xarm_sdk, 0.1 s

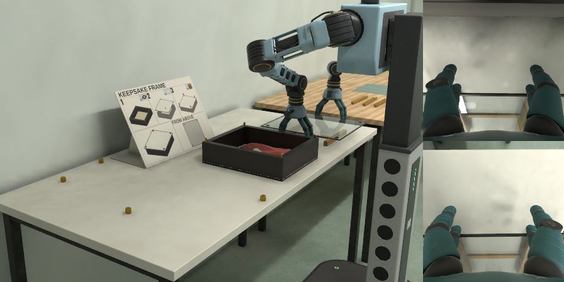R 318 -387 851, -1 8 -100, -100 0 0, 112, tips 19 -66 131, 19 66 131, -19 66 131, -19 -66 130. L 318 -21 848, 0 -8 -100, 100 0 0, 112, tips 19 66 131, 19 -66 131, -19 -66 131, -19 66 131. Base. Camera -552 1831 1446, 55 -78 -30, -82 -57 0
right.set_servo_cartesian([317.8, -386.8, 850.8, 179.7, 4.3, -89.8])
right.set_gripper_position(850)
right.move_thumb(18.8, -66.5, 130.7)
right.move_index(18.6, 65.9, 131.1)
right.move_middle(-18.6, 65.7, 130.5)
right.move_ring(-18.6, -66.0, 130.3)
left.set_servo_cartesian([318.1, -21.0, 848.3, -179.8, 4.6, 90.1])
left.set_gripper_position(850)
left.move_thumb(18.7, 65.6, 131.4)
left.move_index(18.6, -66.1, 131.3)
left.move_middle(-18.6, -65.7, 131.3)
left.move_ring(-18.6, 66.0, 130.7)
base.move(0.0, 0.0, 0.0)

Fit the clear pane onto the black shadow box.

right.set_servo_cartesian([318.0, -379.7, 871.9, 179.6, 4.8, -89.6])
right.move_thumb(18.8, -65.6, 130.5)
right.move_index(18.6, 65.8, 130.6)
right.move_middle(-18.6, 65.9, 130.6)
right.move_ring(-18.6, -65.9, 130.2)
left.set_servo_cartesian([317.7, -25.4, 870.9, -180.0, 5.1, 90.0])
left.move_thumb(18.7, 65.6, 131.5)
left.move_index(18.6, -65.4, 131.3)
left.move_middle(-18.6, -65.1, 131.3)
left.move_ring(-18.6, 66.8, 131.3)
base.move(0.0, -0.1, 0.0)
